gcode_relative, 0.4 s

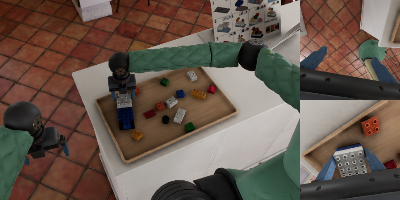R 713 268 45, 0 0 -100, -11 -99 0, 69. L 405 559 231, 0 0 -100, 0 -100 0, 110. Base. Camera -48 359 1033, 58 -16 -80, -26 -97 1

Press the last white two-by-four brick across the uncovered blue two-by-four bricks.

T1 G91 G1 X-0.5 Y-2.4 Z31.5 A0.0 B0.0 C1.0 S68.7
T2 G91 G1 X0.4 Y0.2 Z-0.2
